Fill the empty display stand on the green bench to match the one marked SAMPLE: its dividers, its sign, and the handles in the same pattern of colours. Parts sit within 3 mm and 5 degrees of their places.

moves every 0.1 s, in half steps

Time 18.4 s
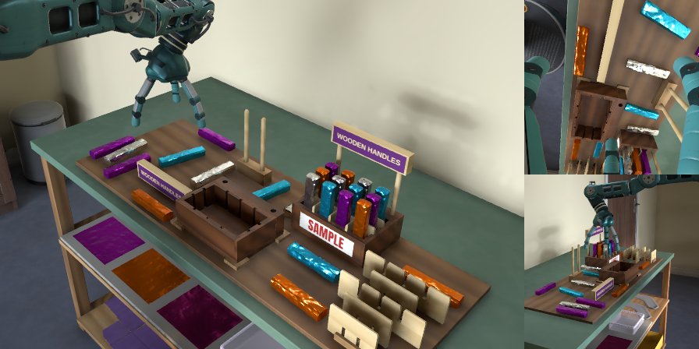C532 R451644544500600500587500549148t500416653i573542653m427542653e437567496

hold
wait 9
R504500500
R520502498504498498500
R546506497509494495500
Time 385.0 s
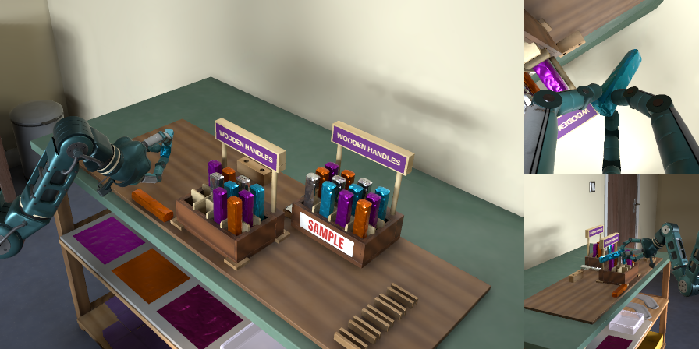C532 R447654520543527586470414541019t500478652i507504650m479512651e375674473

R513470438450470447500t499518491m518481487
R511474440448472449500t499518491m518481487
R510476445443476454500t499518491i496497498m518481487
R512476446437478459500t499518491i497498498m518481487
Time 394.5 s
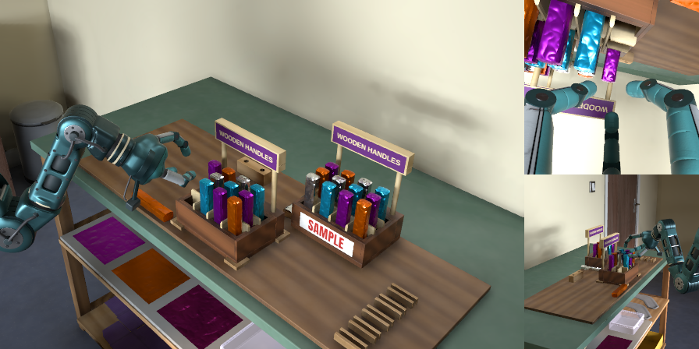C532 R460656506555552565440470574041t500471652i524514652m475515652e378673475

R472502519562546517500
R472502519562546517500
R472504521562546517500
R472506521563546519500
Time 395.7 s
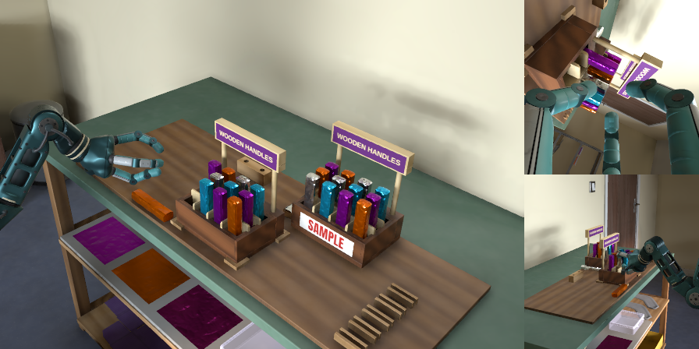C532 R444662521597520511522403487041t500471652i524514652m475515652e356678478

R473528531553556520500
R471528531551558520500
R471530531549558523500
R472532533549560521500
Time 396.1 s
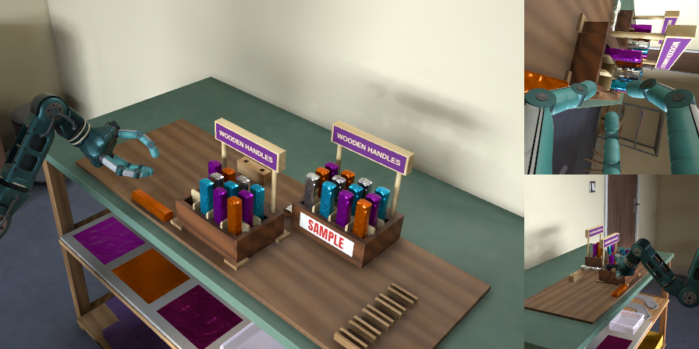C532 R438669527591536480519420443041t500471652i524514652m475515652e360676487

R472534535548562519500
R470536536546562517500
R470536536544562517500
R471534531540558514500
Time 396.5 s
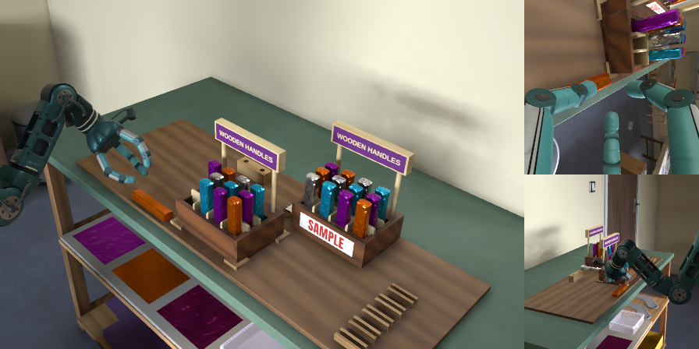C532 R432676533573555459497443418041t500471652i524514652m475515652e363673497

R475530527535550510500
R480526522529542507500
R484520518521532504500
R491510509510518501500
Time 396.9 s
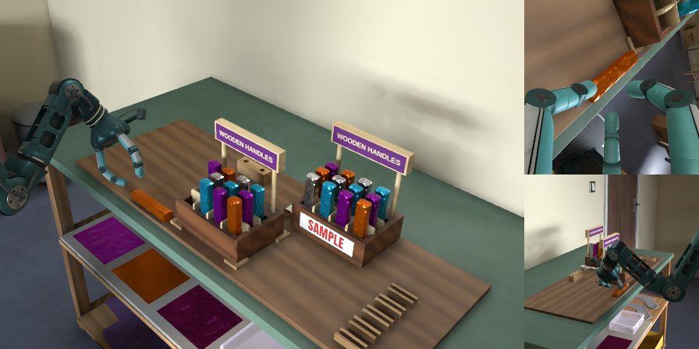C532 R426683539551571451467463413041t500471652i524514652m475515652e365671502

hold
R500500500502500500500
hold
R502502498t500498500i502501500m498501500
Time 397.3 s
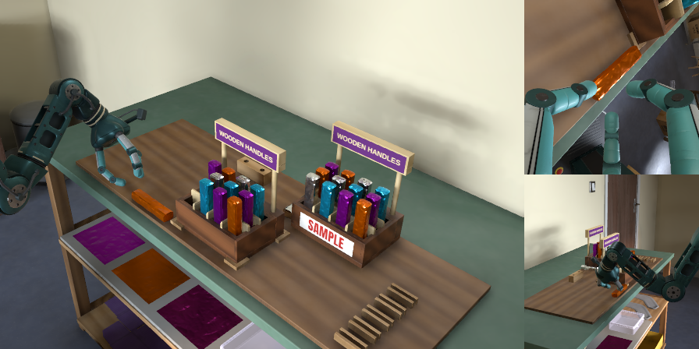C532 R425684539550571451465465413041t500471652i524514652m475515652e365671502

R506510497
R509522495500502502500i502501500
R511528493
R509530493500502500500
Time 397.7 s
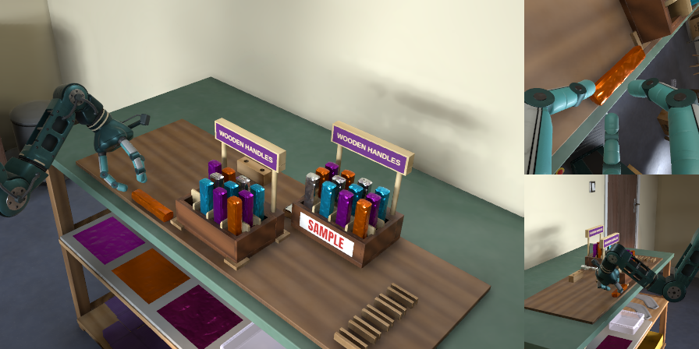C532 R427688538549572451465465413045t500469652i526515652m473516652e365672500

R507530493
R505526493
R504522496
R504516498
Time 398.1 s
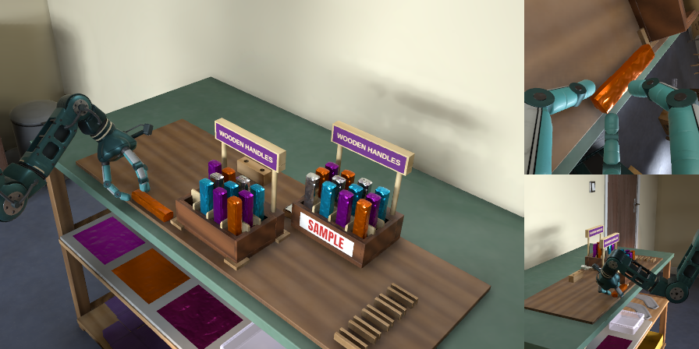C532 R428693537549572451464465414045t500469652i527515652m473516652e364673498

R502510498
hold
hold
Rt500502500i498499500m502499500
R500504498t500504500i496498500m503498500
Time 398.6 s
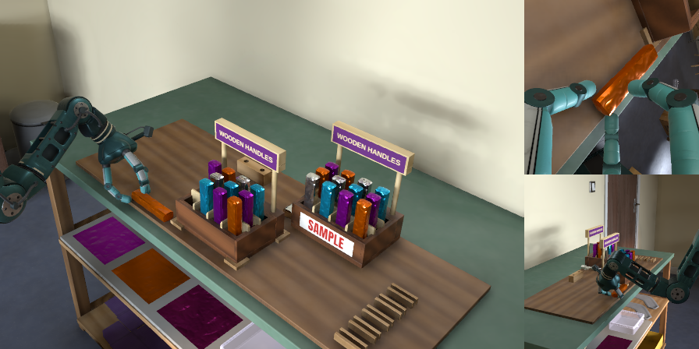C532 R428694537549572451464466413044t500470652i526515652m473515652e364673497

R500506498m503498500
Rt500504500i496498500m503498500
Rt500504500i496498500m503498500
Ri496498500m503498500
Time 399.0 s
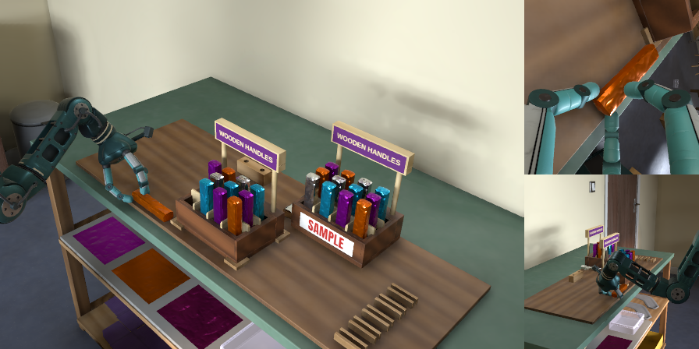C532 R428695537549572451464466413034t500475652i522513652m477513652e364673497

Rt500504500i496498500m503498500
Rt500498500i496498500m499501500
Ri496498500
Rt500498500i496498500
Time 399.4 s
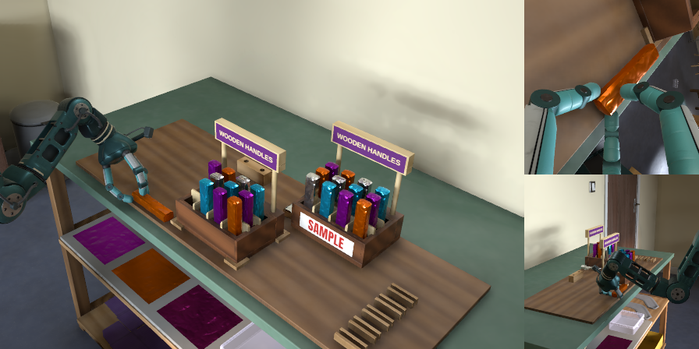C532 R428695537549572451464465413030t500476652i518510652m477513652e364673497

Ri496498500
Ri496498500
Rt500502500i496498498m503498499
Rt500504499i493496496m507496498
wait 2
Rm505497498
Rt500504498i493496497m506497498
Rt500505498i492495496m507496497
Rt500506498i491495496m508495497
Rt500507497i490494495m509495496
Rt500508497m510494495
Ri488493494m511493495
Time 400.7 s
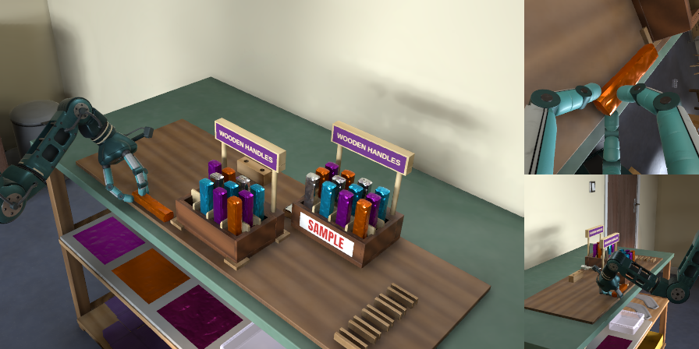C532 R428695537549571450464465414026t500477651i514508651m479512651e364673497

R500502500502500502500t500509496i488493493m512493494
R500496500t500510496i487492493m513492494
R500488500t500511495i486492492m514492493
R500480500t500512495m515491492
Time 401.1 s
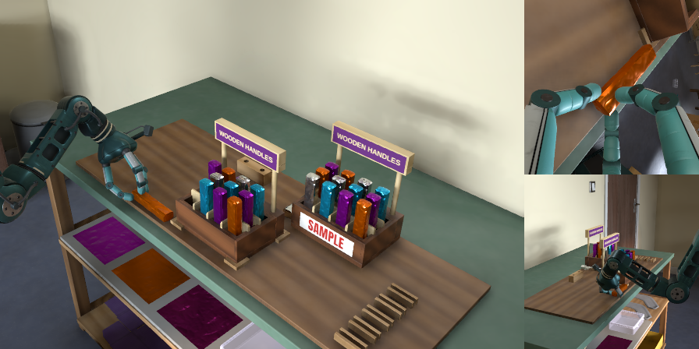C532 R429693537549572451464465413023t500477651i511507650m479512651e364673497

R500476500t500510496i491494495m513492494
R500470500i493495497m513492494
R500464500i494496498m513492494
R500460502i496497498m513491493
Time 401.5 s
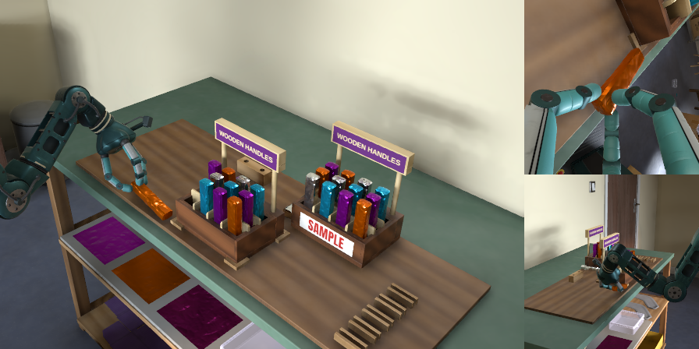C532 R428686537549572451464466413020t500477651i508505649m480512651e365672500

R500462500i498498499m513491494
R500466500t500511495m512490493
R500470500m512490494
R500482500i498498499m512490493
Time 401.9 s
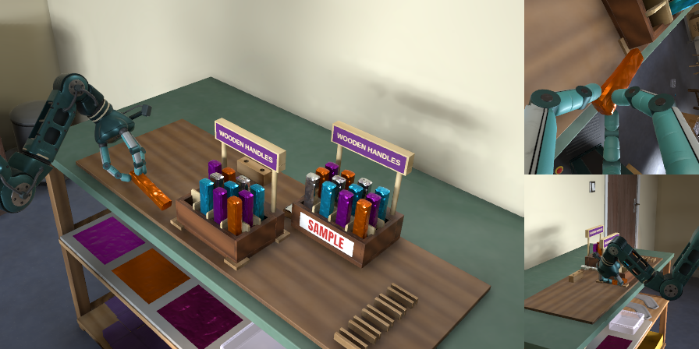C532 R428679537549572451464466413020t500477651i508505649m480512651e367670503

Ri499498499m512489493
Ri499498499m512489493
Rm512488493
R500498500498498500500m511488493
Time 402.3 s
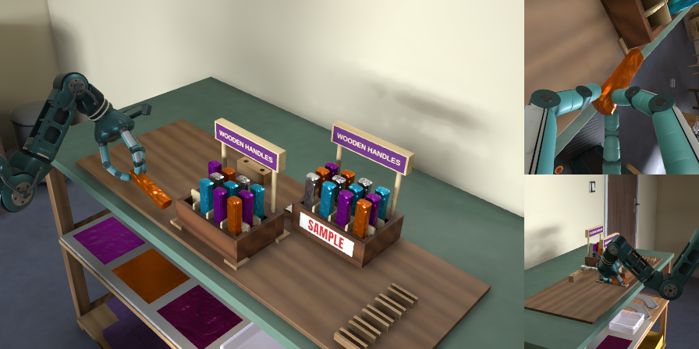C532 R428679537549572451464465413020t500477651i508505649m480512651e367670503

R502488498490488499500i499499499m511488493
R504478496482474500500t499511495i500499500m511487493
R507468491475462497500t499511495i500499500m511487493
R511462489471454493500t499511495i500499500m511487492
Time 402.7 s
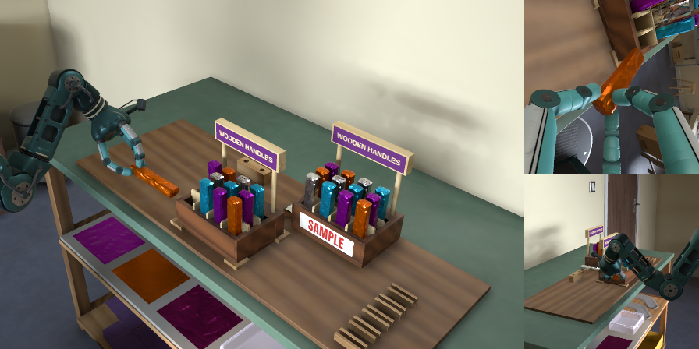C532 R430673536561564453483453413021t500477651i508505649m480512651e367670503

R514458484464446488500i500499500m511487492
R518456480460442484500t499512495i501499501m511486493
R521458475458440481500t499512495i501500501m511486493
R525462475457440479500t499512495i501500501m511486493
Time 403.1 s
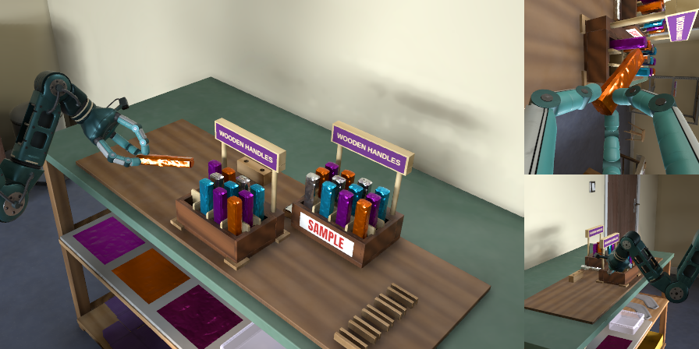C532 R435664532585543470511430430021t500477651i509505650m480512651e364673498

R527466475455440479500i501499500m511486492
R529468475455442479500t499512495i501499500m512486493
R531470474453442479500t499512495i501499500m512486493
R534472476451444479500t499512494i501499500m512486492
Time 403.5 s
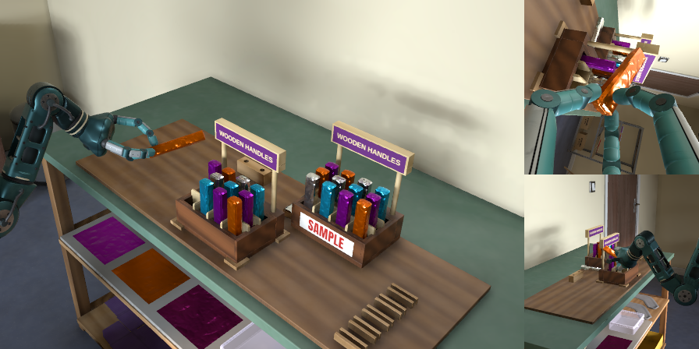C532 R441657527596526495522411460021t500477651i509505650m480512651e362676488

R534474478449446480500t499512494i500499500m512486492
R534478478447448480500t499512494i500499500m512486492
R534478476447448480500t499512495i500499500m512486492
R532480476445450480500t499512495i500499500m512486492
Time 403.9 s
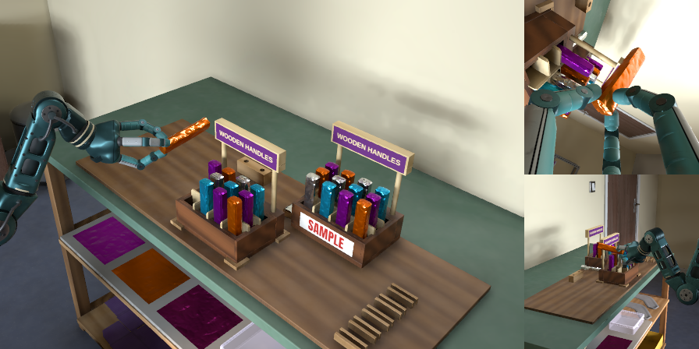C532 R449651523594516531513401511021t500477651i509505650m480512651e364676482

R530480477443452480500t499514494i499498500m514485491
R528482479443452480500t499516493i497497498m516483489
R524484477443452480500t499517492i495496497m517482488
R521484473441454478500t499517492i496496497m518482488
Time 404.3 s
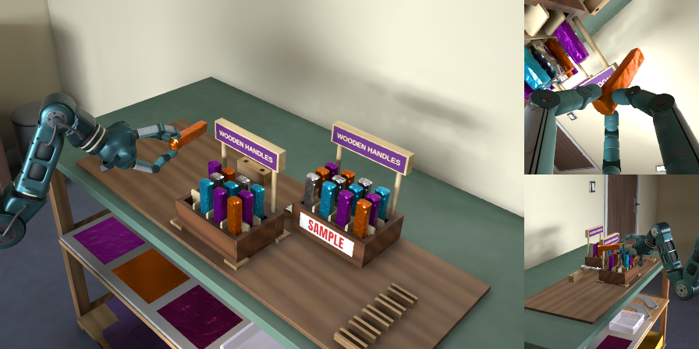C532 R454648518581522555488415551020t500478651i509505650m480512651e370675481

R515484470441454480500t499516493i496496498m517482488
R510486467444454482500t499516492i497497498m517482488
R506486463444454482500t499516492i497497498m517481488
R504488463444452482500t499516492i497497498m517481488
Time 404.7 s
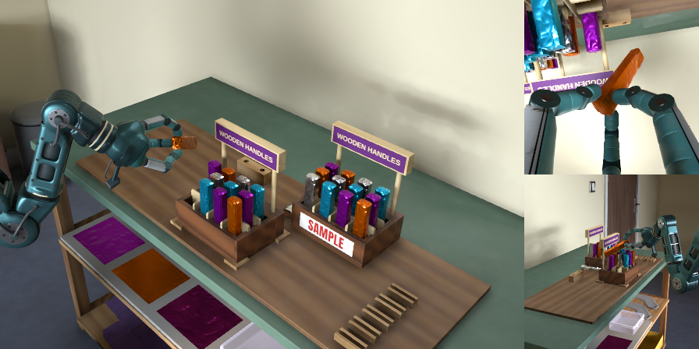C532 R456645511563539568456446572020t500478651i509505650m480512651e380672478

R502488468443452480500t499516492i498497498m516481488
R503488475443454478500t499516493i498497499m516481488
R511490489443456474500t499516493i498497499m516481488
R518490500443458472500t499515493i499497499m516481488
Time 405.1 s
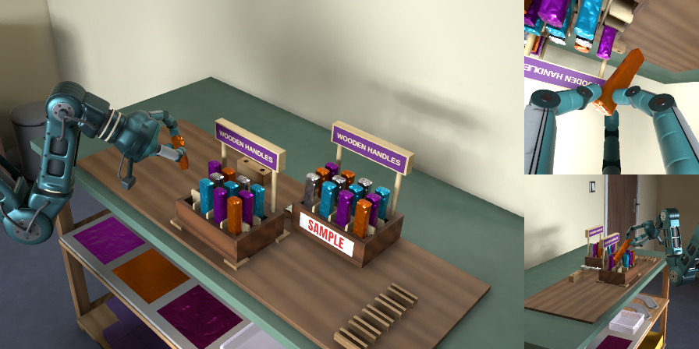C532 R457643506547559566426487565020t500478651i509505650m480512651e390668476

R524488513444460468500t499516492i499497499m516481488
R529490523444464468500t499516492i499497499m516481488
R531498529450470469500t499516492i499497499m516481488
R527508529459476472500t499516492i499497499m516481488
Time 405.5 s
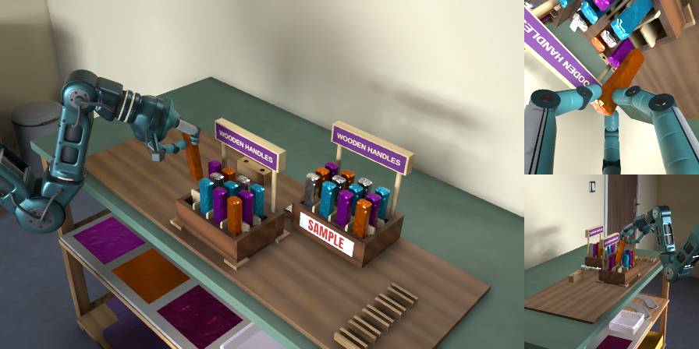C532 R464642511547572552413527541020t500478651i509505650m480512651e394665481

R514528519476486483500t499516492i499497499m516481488
R505540506491496493500t499516493i499497499m516481489
R500528500t499513494i500498499m513484491
Rt499510496i501499500m510487493
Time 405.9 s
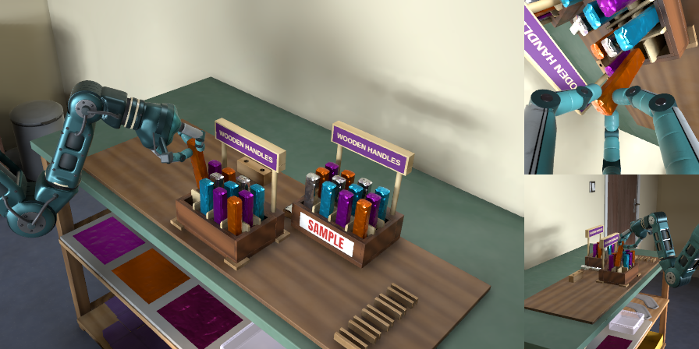C532 R465648512548573548413534535021t500477651i509505650m480512651e388668481

R500502500502500500500t499511495i501499500m512486492
Rt499512495i501499501m512486493
Rt499512494i501499500m512486492
Rt499512495i500499500m512486493
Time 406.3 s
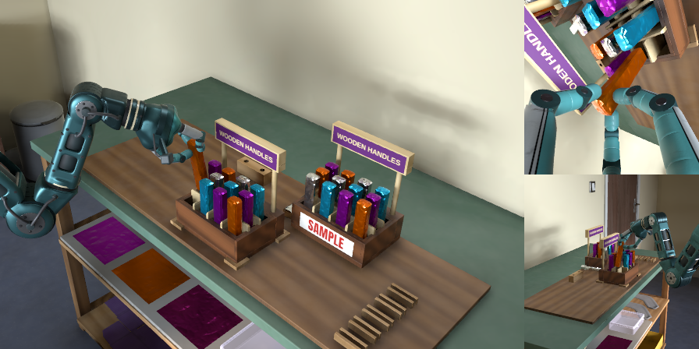C532 R465649513548573548413534536021t500477651i510506650m480512651e388668481

R498502500502500498500t499512495i500499500m512486493
R498504500504500496500t499512495i500499500m512486493
R500504500506500495500t499512495i500499500m512486493
R500504500t499512495i500499500m512486493
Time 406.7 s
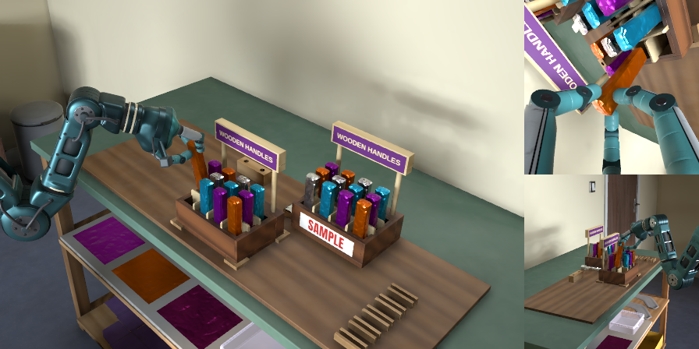C532 R465649513550571550414535536021t500477651i510506650m480512651e385670480

R500506500502500498500t499512495i500499500m512486493
R500508500t499512495i500499500m512486493
R498508496t499512495i500499500m512486493
R495504494t499512495i500499500m512486493
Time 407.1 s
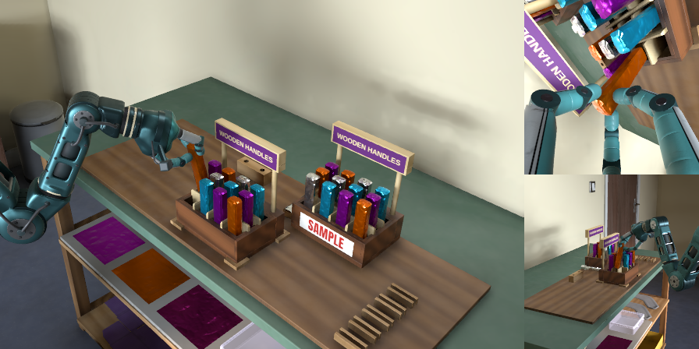C532 R465651512551570550414536537021t500477651i510506650m480512651e383671480

R498504498t499512494i500499500m512486492
R500506502498500502500t499512494i500499500m512486492
R505506506494500505500t499512495i500499500m512486493
R507504507495500507500t499512495i500499500m512486492
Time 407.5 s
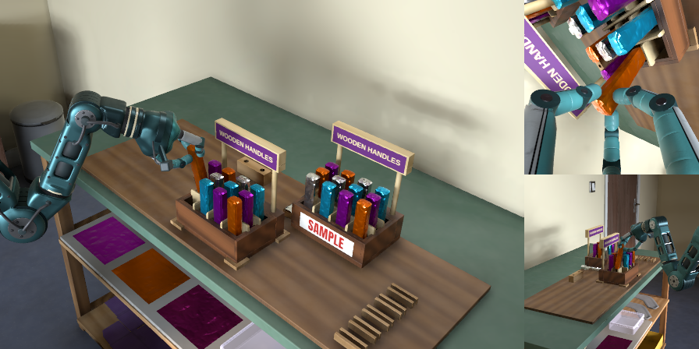C532 R465652513549572549413535536021t500477651i510506650m480512651e384670480

R507504507495500507500t499512495i500499500m512486492
R507504505494500505500t499512495i500499500m512486493
R507504505494500505500t499512495i500499500m512486493
R505506506494500505500t499512495i500499500m512486493
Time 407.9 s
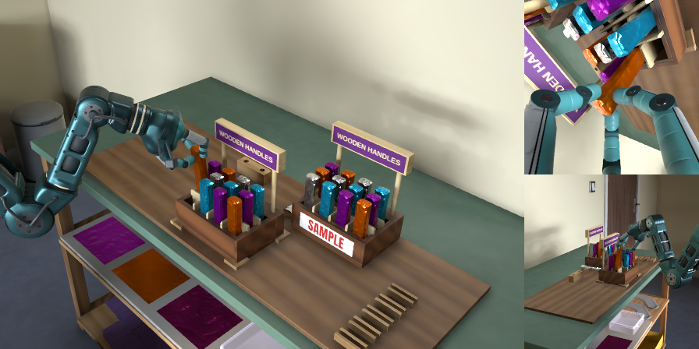C532 R466653514546576546412533534021t500477651i510505650m480512651e387669482

R505506506494500505500t499512495i500499500m512486493
R505506506496500504500t499512495i500499500m512486493
R505506506496500504500t499512495i500499500m512486493
R504506504t499512495i500499500m512486492
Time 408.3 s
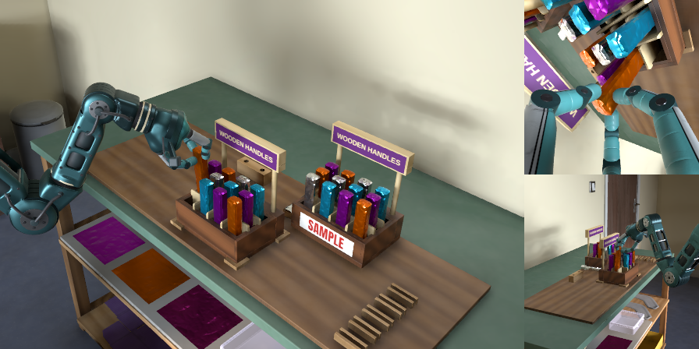C532 R467655515543579544411531533021t500477651i510505650m480512651e389668483

R504506504496500502500t499512495i500499500m512486492
R502506504496500502500t499512495i500499500m512486493
R502506504496500502500t499512495i500499500m512486493
R504506504496500504500t499512495i500499500m512486493
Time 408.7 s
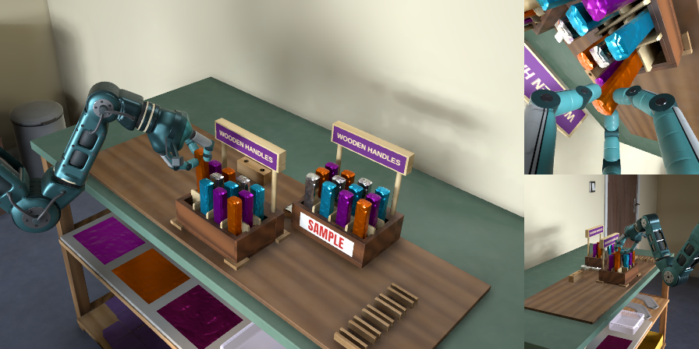C532 R468656516542581541410530533021t500477651i510505650m480512651e389667484

Rt499512494i500499499m512486492
Rt499512494i500499499m512486492
Rt499512495i500499500m512486492
R498500500t499512495i500499500m512486492
Rt499512495i500499500m512486492
Rt499512494i500499500m512486492
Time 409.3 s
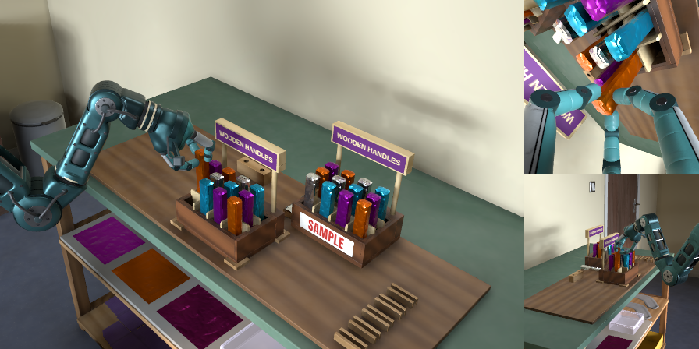C532 R468656516541581541410529532021t500477651i510506650m480512651e390667484

R500506500t499512494i500499500m512486492
R500514500t499512495i500499500m512486493
R500522500t499512495i500499500m512486492
R502526500t499512495i500499500m512486492
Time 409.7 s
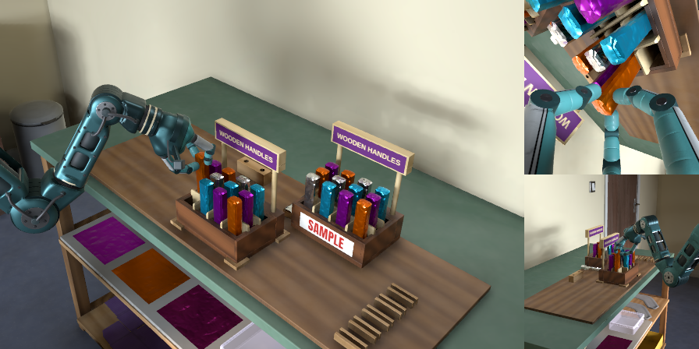C532 R468659516541581541410529532021t500477651i510506650m480512651e388668484

R502530500t499512495i500498500m512486492
R500530500t499512495i500498500m512486493
R500524500t499512495i500498500m512486493
R500520500t499513495i500499500m511486493
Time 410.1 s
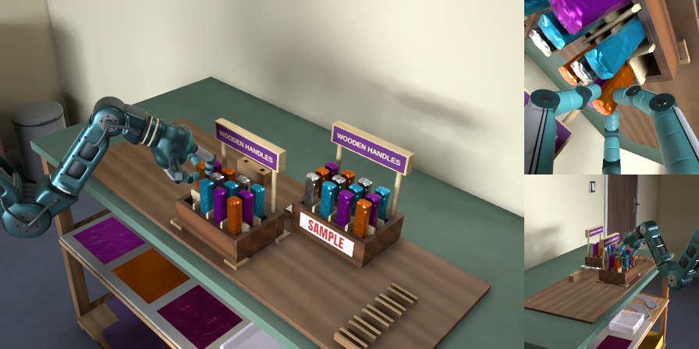C532 R468665516541581541410529532021t500477651i509505650m480512651e384670483

R500512500t499512495i501499500m512486492
R500508498t499512495i501498500m512486492
R500506500t499512495i500498500m512486493
Rt499512495i500498500m512486493
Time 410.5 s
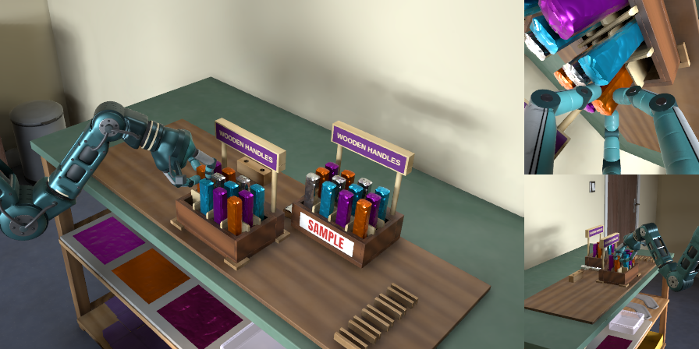C532 R468667516541581541410529532021t500477651i510506650m480512651e383670482

R498504500500500500500t499514494i499497499m514485491
Rt499516493i497496498m515483490
R500504500t499517492i495495497m517482488
Rt499509496i498498498m509491495
Rt500499500i501500500m500500501
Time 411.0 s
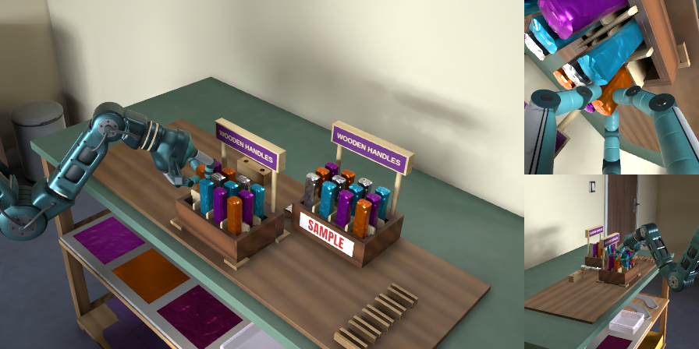C532 R468667516542581541410530533021t500477651i509505650m480512651e383671482

Rt500499500m499500500
hold
hold
hold
Rt500498500i503502501m499501500
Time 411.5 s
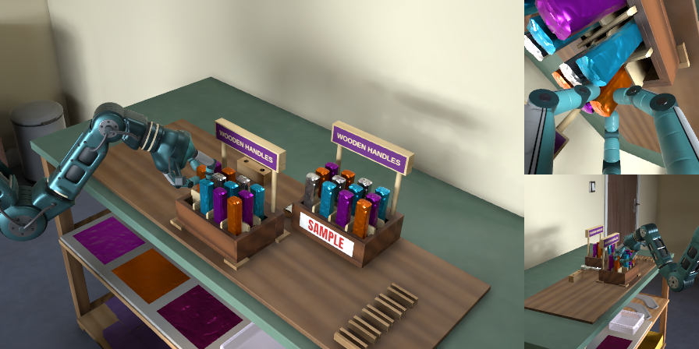C532 R468668516541581541410529533024t500475651i510506650m478513651e383671482

R500498500t500496500i504502501m497502500
Rt500496500
R500496500t500498500i505503500
R500494500i510506501m500500501
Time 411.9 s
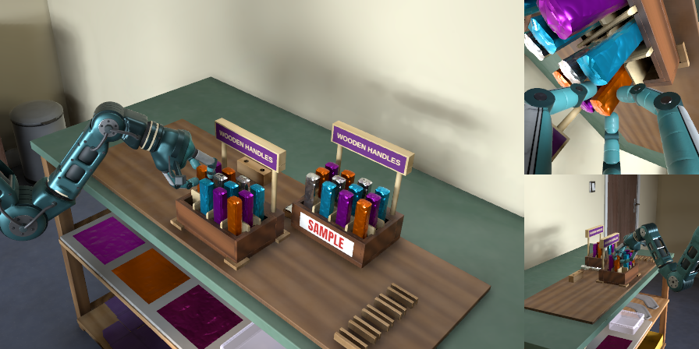C532 R468667516541581541410529533033t500471651i515509651m475514651e383671482

R500492500t500501501i510506501
R500492500t500500501
R500492500i504502501
R500490500
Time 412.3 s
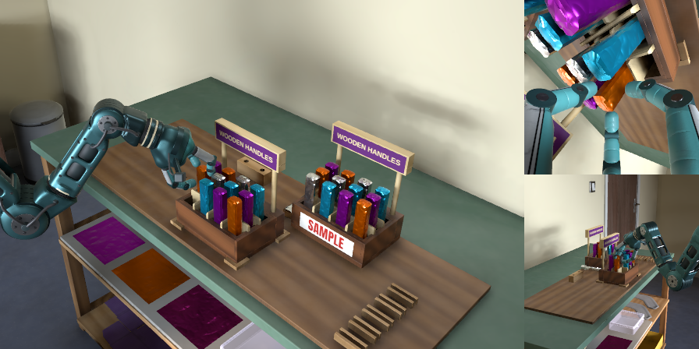C532 R468665516541581541410529533039t500472652i524514652m476514652e384670482

R500488500
R500486500
R500482500
R498472496
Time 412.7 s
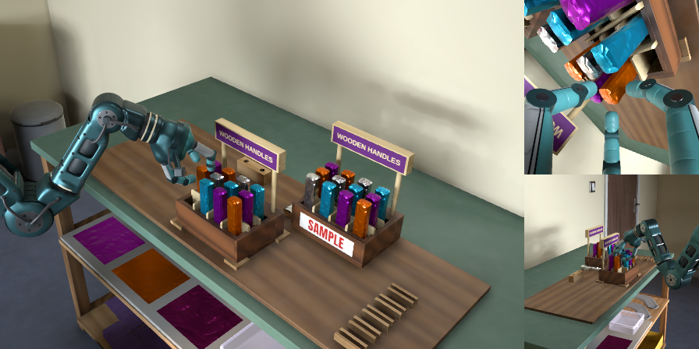C532 R468662516541581541410529532040t500472652i524514653m476514652e386669483

R493468493
R493478495
R498492498m499500500
hold
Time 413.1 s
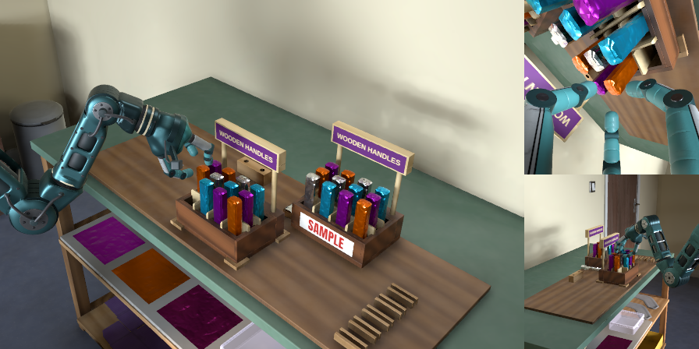C532 R467658515541581541410529533040t500472652i524514653m475514652e388668484

hold
R500500500
R500492500e500492500
R500480500e500480500
R500466500e500466500
